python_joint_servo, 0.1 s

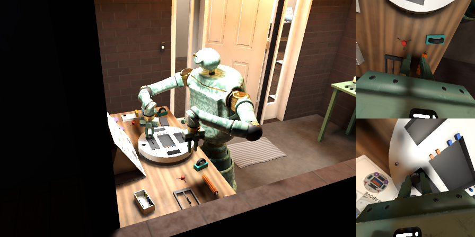R joints 79 29 -73 103 -151 124 156, 485 -114 91, 0 0 -100, -76 65 0, 24. L joints 99 58 -82 119 132 -118 -3, 442 253 179, 0 0 -100, -97 25 0, 24. Torso joints 260. Base. Camera 1227 1141 1022, -53 -69 -49, -80 60 3
right.servo_j([1.379, 0.514, -1.275, 1.790, -2.627, 2.157, 2.730])
right.gripper.move(0.024)
left.servo_j([1.728, 1.006, -1.438, 2.081, 2.300, -2.062, -0.057])
left.gripper.move(0.024)
torso.move(0.260)
base.move(0.000, 0.000, 0.000)

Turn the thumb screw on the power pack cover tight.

right.servo_j([1.379, 0.514, -1.272, 1.787, -2.629, 2.159, 2.738])
right.gripper.move(0.016)
left.servo_j([1.727, 1.004, -1.438, 2.079, 2.299, -2.062, -0.057])
